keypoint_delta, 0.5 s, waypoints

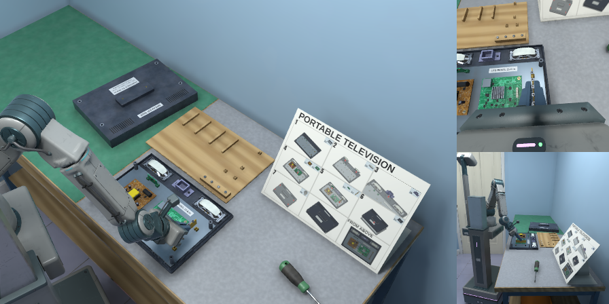R -133 1204 780, 43 77 48, 74 0 -67, 6. Base. Camera 1286, -1 75 66, 100 1 0

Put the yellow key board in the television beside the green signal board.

R499510500504500496495500504 B500500500
